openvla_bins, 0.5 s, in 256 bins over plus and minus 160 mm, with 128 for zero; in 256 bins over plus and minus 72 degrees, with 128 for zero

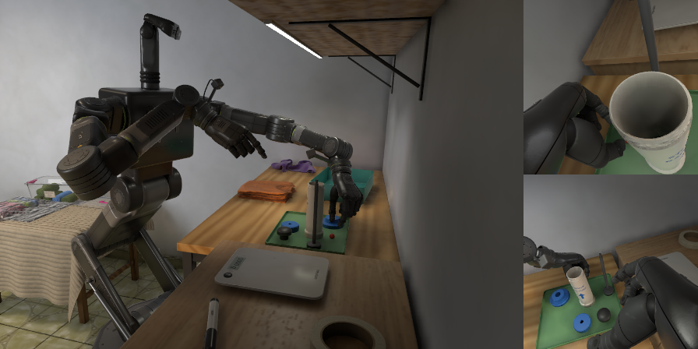R -29 -62 1001, 49 62 61, 66 19 -72, 58, tips 15 -3 124, 15 96 126, 6 44 74, -10 40 66, -22 39 59. L 217 132 1045, -22 97 15, -35 -22 91, 14, tips 15 -27 124, 15 -67 125, 6 -44 74, -10 -40 66, -21 -39 60. Base. Camera 437, 1 -97 -24

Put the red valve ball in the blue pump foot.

128 128 128 128 128 128 152 128 128 128 128 128 128 128 128 128 128 128 128 128 128 128 129 136 125 129 130 128 37 128 128 128 128 128 128 128 128 128 128 128 128 128 128 128 128 128 128
